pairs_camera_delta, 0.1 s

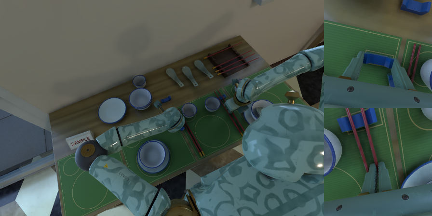R 343 12 819, 7 39 92, 92 -37 10, 5. L 24 67 814, -7 12 99, 91 -39 11, 52. Base. Camera 784, -9 -44 -89

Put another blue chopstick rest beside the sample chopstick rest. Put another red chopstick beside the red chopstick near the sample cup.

R: position x=+0 y=+0 z=+0 rotation rx=+0.0 ry=+0.0 rz=+0.0 grip=-5 | L: position x=+0 y=-2 z=-6 rotation rx=+4.0 ry=-1.9 rz=+0.6 grip=-10 | base forward=+0 left=+0 turn_left=+0.0
